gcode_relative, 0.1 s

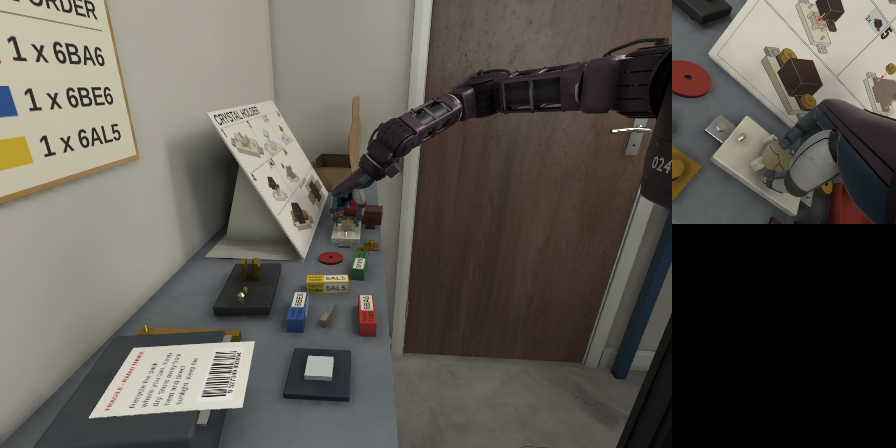R 546 -259 29, 0 0 -100, 100 -1 0, 15, tips 12 19 104, 12 57 105, 6 37 60, -8 34 53, -18 33 48. Base. Camera 511 456 310, 7 -93 -37, -100 -8 0

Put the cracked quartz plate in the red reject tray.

G91 G1 X-0.1 Y0.1 Z2.2 A0.0 B0.0 C0.0 S0.5
M100 (middle) 0.5 0.0 -1.3
M100 (ring) 0.0 0.0 -1.2
M100 (little) 0.8 0.1 -1.7
